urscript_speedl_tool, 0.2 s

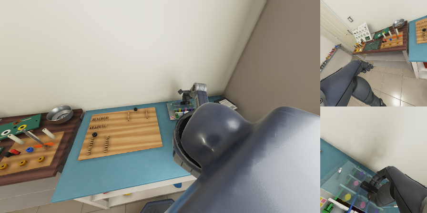R 196 600 668, -3 100 0, -11 -1 99, 20, tips 14 29 125, 22 65 126, 6 65 125, -10 43 56, -22 42 51. L -497 319 -193, 0 100 0, 79 0 -62, 96, tips 15 12 123, 21 -106 124, 4 -106 125, -13 -107 122, -28 -104 102. Base. Head -52 44. Camera 693, 0 70 72, 100 0 0

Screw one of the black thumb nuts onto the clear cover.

speedl(in_tool([-0.002, 0.000, -0.066, 0.00, 0.00, 0.00]), a=5) # right
rq_move(190) # right
set_thumb([0.000, 0.000, 0.000]) # right
set_index([0.000, 0.000, 0.000]) # right
set_middle([0.000, 0.000, 0.000]) # right
set_ring([0.000, -0.002, 0.007]) # right
set_little([0.000, -0.001, 0.011]) # right
speedl(in_tool([0.000, 0.000, 0.000, 0.00, 0.00, 0.00]), a=5) # left
rq_move(0) # left
set_thumb([0.000, 0.000, 0.000]) # left
set_index([0.000, 0.000, 0.000]) # left
set_middle([0.000, 0.000, 0.000]) # left
set_ring([0.000, 0.000, 0.000]) # left
set_little([0.000, 0.000, 0.000]) # left
set_base([0.000, 0.000, 0.00])
set_head([0.00, 0.00])
